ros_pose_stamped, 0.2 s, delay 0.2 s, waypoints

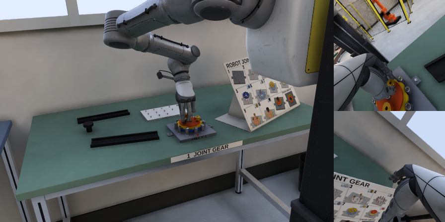R 560 -359 353, 0 0 -100, 100 0 0, 104, tips 9 -10 133, 25 112 135, 7 113 135, -11 113 131. L 491 151 71, 0 0 -100, 99 -12 0, 14, tips 16 -36 134, 26 -67 135, 5 -66 135, -11 -43 68. Base. Camera -458 552 514, 88 -30 -37, -35 -94 -5
right_pose: {position: {x: 0.5600, y: -0.3594, z: 0.3534}, orientation: {x: -0.707, y: -0.707, z: 0.001, w: 0.001}}
right_gripper: {position: 0.1037}
right_thumb: {thumb_x: 0.0088, thumb_y: -0.0100, thumb_z: 0.1331}
right_index: {index_x: 0.0249, index_y: 0.1123, index_z: 0.1349}
right_middle: {middle_x: 0.0065, middle_y: 0.1127, middle_z: 0.1353}
right_ring: {ring_x: -0.0114, ring_y: 0.1131, ring_z: 0.1313}
left_pose: {position: {x: 0.4906, y: 0.1514, z: 0.0707}, orientation: {x: -0.748, y: -0.664, z: 0.003, w: 0.000}}
left_gripper: {position: 0.0144}
left_thumb: {thumb_x: 0.0162, thumb_y: -0.0361, thumb_z: 0.1336}
left_index: {index_x: 0.0258, index_y: -0.0672, index_z: 0.1351}
left_middle: {middle_x: 0.0054, middle_y: -0.0662, middle_z: 0.1346}
left_ring: {ring_x: -0.0106, ring_y: -0.0435, ring_z: 0.0685}
base: {forward: 0.0000, left: 0.0000, turn_left: 0.000}

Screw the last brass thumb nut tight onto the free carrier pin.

right_pose: {position: {x: 0.5599, y: -0.3588, z: 0.3533}, orientation: {x: -0.707, y: -0.707, z: 0.001, w: 0.000}}
right_thumb: {thumb_x: 0.0088, thumb_y: -0.0099, thumb_z: 0.1331}
right_index: {index_x: 0.0249, index_y: 0.1122, index_z: 0.1349}
right_ring: {ring_x: -0.0114, ring_y: 0.1131, ring_z: 0.1314}
left_pose: {position: {x: 0.4909, y: 0.1505, z: 0.0710}, orientation: {x: -0.838, y: -0.546, z: 0.002, w: 0.000}}
left_gripper: {position: 0.0001}
left_thumb: {thumb_x: 0.0203, thumb_y: -0.0726, thumb_z: 0.1154}
left_index: {index_x: 0.0220, index_y: -0.0458, index_z: 0.1266}
left_middle: {middle_x: 0.0056, middle_y: -0.0487, middle_z: 0.1261}
left_ring: {ring_x: -0.0106, ring_y: -0.0440, ring_z: 0.0636}
base: {forward: 0.0001, left: 0.0003, turn_left: 0.000}
